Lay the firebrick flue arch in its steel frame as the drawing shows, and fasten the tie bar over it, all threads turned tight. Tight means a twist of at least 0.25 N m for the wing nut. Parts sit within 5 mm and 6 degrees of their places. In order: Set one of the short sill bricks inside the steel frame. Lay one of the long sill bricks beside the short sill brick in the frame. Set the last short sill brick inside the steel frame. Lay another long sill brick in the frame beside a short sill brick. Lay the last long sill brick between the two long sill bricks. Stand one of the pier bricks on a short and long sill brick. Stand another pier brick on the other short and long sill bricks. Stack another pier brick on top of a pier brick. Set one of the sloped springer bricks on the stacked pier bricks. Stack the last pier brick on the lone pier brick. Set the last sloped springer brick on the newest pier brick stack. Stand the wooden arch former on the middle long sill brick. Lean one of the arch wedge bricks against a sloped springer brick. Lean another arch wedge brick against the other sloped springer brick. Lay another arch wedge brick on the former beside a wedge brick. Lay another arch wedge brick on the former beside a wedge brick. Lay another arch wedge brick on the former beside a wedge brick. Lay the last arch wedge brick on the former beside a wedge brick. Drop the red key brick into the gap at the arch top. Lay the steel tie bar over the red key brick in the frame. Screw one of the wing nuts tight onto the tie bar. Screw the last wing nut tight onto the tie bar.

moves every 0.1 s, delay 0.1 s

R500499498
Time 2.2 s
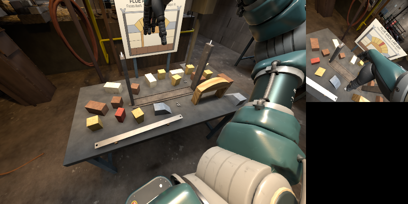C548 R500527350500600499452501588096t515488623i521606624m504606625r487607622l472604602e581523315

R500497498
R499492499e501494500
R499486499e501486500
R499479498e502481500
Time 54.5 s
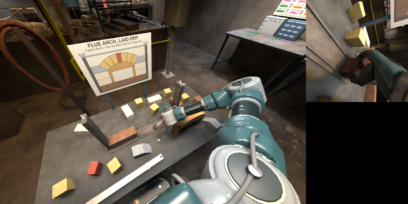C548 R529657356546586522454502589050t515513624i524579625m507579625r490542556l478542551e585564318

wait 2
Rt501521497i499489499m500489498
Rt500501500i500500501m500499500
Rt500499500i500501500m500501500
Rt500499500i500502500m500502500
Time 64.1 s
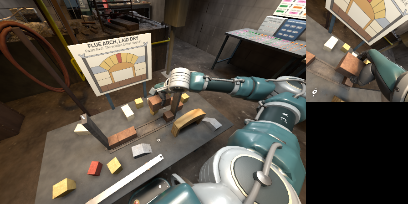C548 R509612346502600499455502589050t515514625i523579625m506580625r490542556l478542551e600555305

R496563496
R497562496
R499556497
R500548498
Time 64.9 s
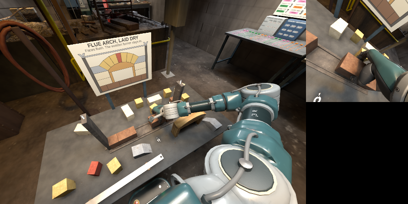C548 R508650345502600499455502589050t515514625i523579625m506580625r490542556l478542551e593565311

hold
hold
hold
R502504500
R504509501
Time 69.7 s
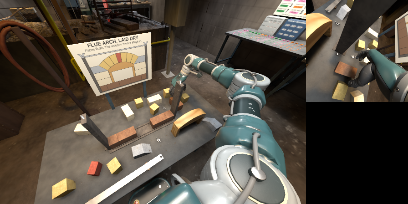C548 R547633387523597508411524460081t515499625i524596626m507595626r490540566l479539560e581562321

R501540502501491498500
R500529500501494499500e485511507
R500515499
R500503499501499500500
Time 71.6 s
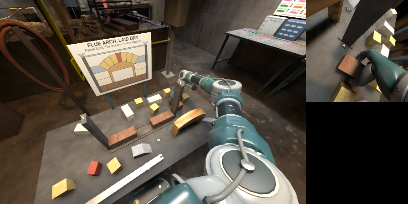C548 R548655388524597511416526453071t515504625i524592626m507587626r490540566l479539560e573571325

R499503499t500503500i500498500m500495500
R500501499t500503500i500498500m500499500
Rt500503500i500498500
Rt500503500i500498500
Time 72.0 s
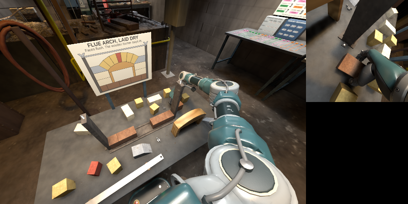C548 R548657388524597511416526453064t515507625i523589626m507583626r490540566l479539560e571572325

Rt500503500i500498500
Rt500503500i500498500
Rt500503500i500497500
Rt500503500
Rt500504500i500498500
Rt500499500i500497500
hold
R499497498t500506499i500499499m500496499
R499489499500502500500t501522497i499492499m499489498r500500498l500501498
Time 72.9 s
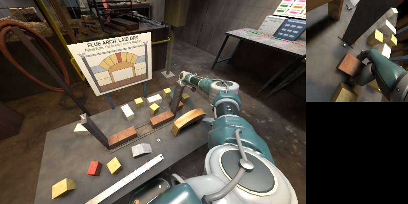C548 R548657388524597511416526453059t515511625i523584626m507585626r490540566l479539560e571572325

R498478500500505500500t503536491i499484498m499482496r500500497l501500497
R493464501500508500500t503537490i499481498m499479495l501501497
R487452502500512500500t503537489i499477497m500476494r500500497l501501497e509479499
R479443503501516500500t502537488r500500497e509476499
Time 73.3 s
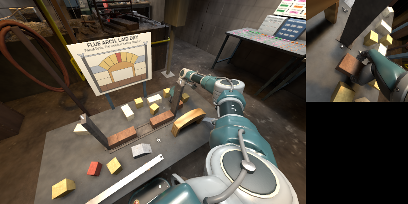C548 R547650389525597509413526458051t516517624i523584625m506583625r490540563l479539557e575569324

R472440502501520500500l500500498e508477498
R466441497500522500500i498479497r500500497l500500498e507480497
R463444491499524500500e506481497
R461450481500525500500t503539488r500501497l500501498e509482496
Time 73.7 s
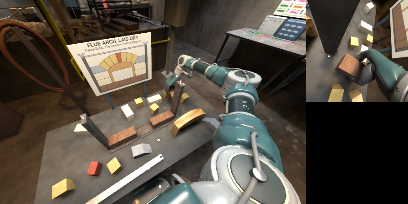C548 R536626390527596503405527484051t515516624i524582626m507582625r490540560l479540554e579559323

R460455472500526500500
R461461463500526500500
R462466458500526501500r500501499l500501498
R463474453500527501500
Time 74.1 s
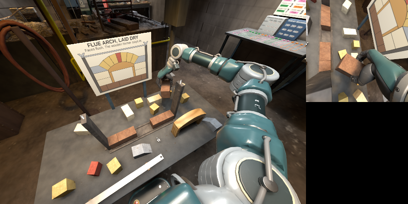C548 R520607379528596493406529520051t515516625i524582626m507582625r490541557l478541552e584552319

R463481450499527500500
R463490448499526500500r499501499
R463501447499525501500e494494504
R466516450499525501500
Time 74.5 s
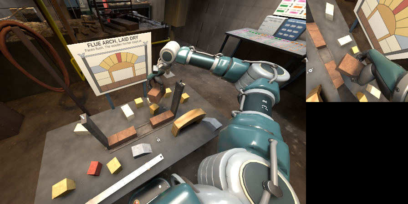C548 R502600356523596483424528558051t515516625i524582626m507582625r490542556l478542551e585549319

R469530455499524500500
R473543463499521500500
R477551470500519500500
R483551478500515500500
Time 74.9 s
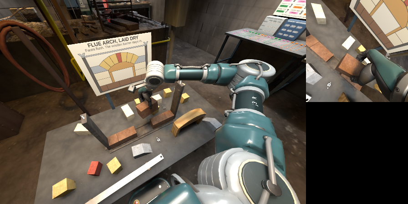C548 R491612340517596477444528578051t515516625i524582626m507582625r490542556l478542551e579551323

R488546485500510500500
R492536491e489515505
R495526494e492510503
R498512497e497504501
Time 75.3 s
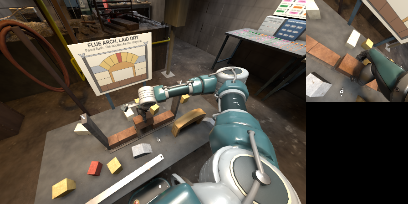C548 R485634333514596475457528586051t515516625i524582626m507582625r490542556l478542551e570561328

R500503498e500500500
hold
hold
R499498499501501501500
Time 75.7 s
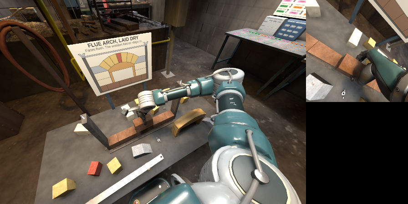C548 R485636333514596476457528586051t515516625i524582626m507582625r490542556l478542551e570560328

R499499499
R500499498502500502500
R500499498503500502500
R501499498503500502500
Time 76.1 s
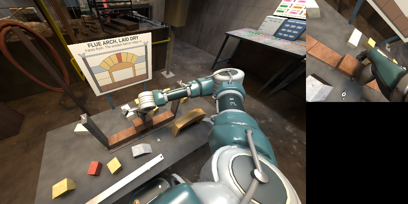C548 R485636333512597477457526586051t515516625i524582626m507582625r490542556l478542551e571561328

R500499499503500502500
R500499499
R499499498502500501500
R500500498503500502500
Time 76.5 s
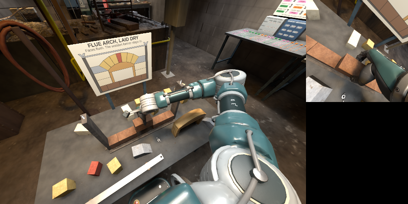C548 R485636333509598481456521587051t515516625i524582626m507582625r490542556l478542551e572562327

R500500498503500502500
R500499498503500502500
R500499498503500502500
R500501499
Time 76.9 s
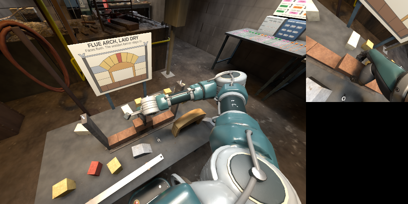C548 R485637333506599485456516588051t515516625i524582626m507582625r490542556l478542551e573563326

R500503499501500501500
R499506498
R500508498501500500500
R499505499
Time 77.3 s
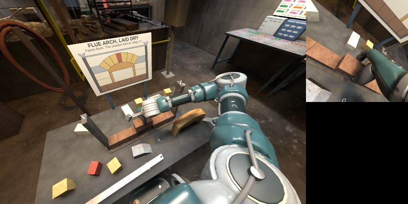C548 R485639333505599487455514588051t515516625i524582626m507582625r490542556l478542551e574564326

hold
hold
hold
R501503498501500500500
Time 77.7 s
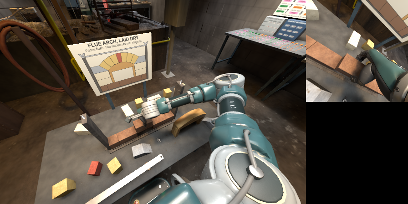C548 R485641333505599487455514588051t515516625i524582626m507582625r490542556l478542551e573565326

R501508498
R500513498501500500500t504539487r500501500
R499515499
R500517498
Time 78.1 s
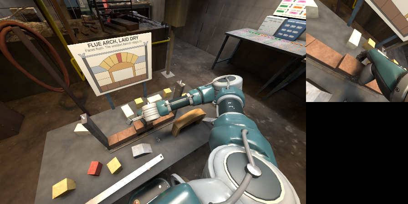C548 R485645333505599488455512589051t515516624i524582626m507582625r490543556l478542551e573567326

R500516498
R500513498e496503501
R499509499e498502501
R499506500e500502500
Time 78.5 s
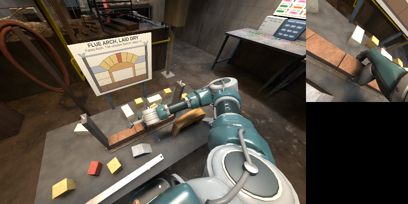C548 R485652332505599489455512589051t515516624i524582626m507582625r490543556l478542551e571570326

R499503499
R500501498
hold
hold
